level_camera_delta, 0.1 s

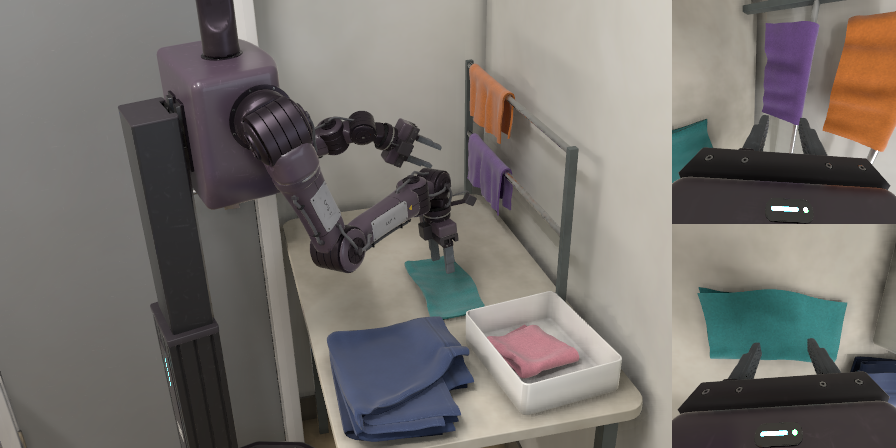R 192 996 1630, 10 99 -5, 35 -8 -94, 66. L 192 815 1862, 85 50 20, 48 -87 11, 43. Base. Camera 1081, -3 47 88, 100 7 0

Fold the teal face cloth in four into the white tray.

R502511505503509504500 L500500500 B500500500
